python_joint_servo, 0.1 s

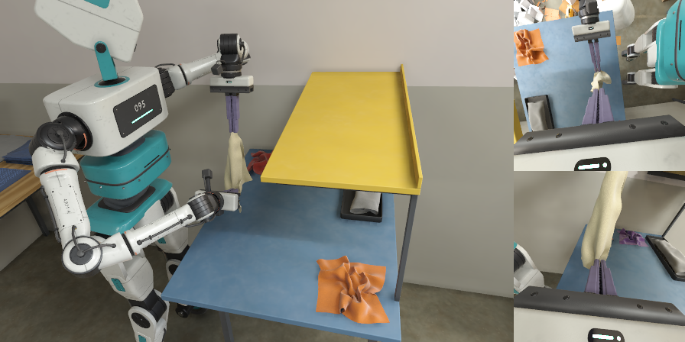R joints 40 34 -62 102 101 -48 -58, 382 71 148, -9 90 -44, 99 10 0, 3. L joints 102 49 -75 117 111 -97 -12, 373 150 346, 1 -19 -98, -99 -10 1, 2. Torso joints 409. Base. Camera 887 -815 841, -36 77 -52, 92 37 -9
right.servo_j([0.697, 0.600, -1.079, 1.787, 1.759, -0.840, -1.017])
right.gripper.move(0.003)
left.servo_j([1.774, 0.854, -1.300, 2.035, 1.940, -1.697, -0.204])
left.gripper.move(0.002)
torso.move(0.409)
base.move(0.000, 0.000, 0.000)

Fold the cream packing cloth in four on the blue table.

right.servo_j([0.662, 0.572, -1.058, 1.763, 1.796, -0.822, -1.081])
right.gripper.move(0.000)
left.servo_j([1.784, 0.852, -1.284, 2.023, 1.955, -1.700, -0.206])
left.gripper.move(0.005)
